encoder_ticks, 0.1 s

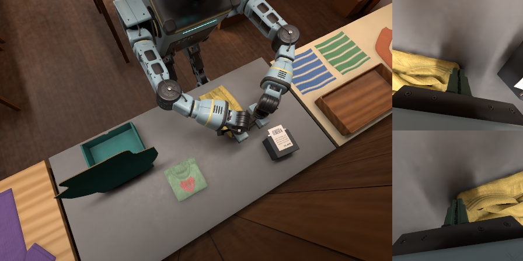R joints 114 8 -98 58 93 -76 -41, 622 -40 27, 1 9 -100, -100 -1 -1, 3. L joints 115 15 -99 67 91 -75 -37, 611 70 26, 3 -8 -100, 100 1 3, 3. Torso joints 371. Base. Camera 783 -379 956, -28 18 -94, 49 87 2
3350,2144,933,2709,3108,1189,1580,3,3358,2216,924,2812,3088,1198,1625,3,371,0,0,2048

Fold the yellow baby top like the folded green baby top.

3363,2165,939,2755,3104,1187,1604,5,3370,2230,929,2846,3085,1191,1645,0,371,0,0,2048
